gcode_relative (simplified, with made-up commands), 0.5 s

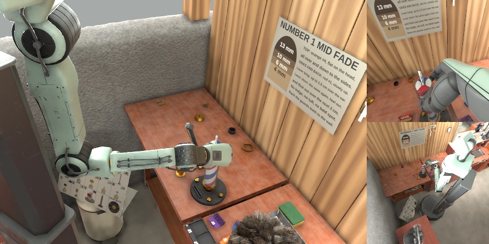R 462 -296 1018, 61 36 -71, 51 -86 0, 33, tips 18 20 148, 19 90 150, 8 54 76, -13 51 68. Base. Camera -323 -575 1836, 68 37 -64, 51 -86 5

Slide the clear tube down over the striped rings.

G91 G1 X0.0 Y0.0 Z0.0 A0.0 B0.0 C0.0 S38.1
M100 (thumb) -0.4 -7.1 0.1
M100 (index) -0.2 7.6 0.1
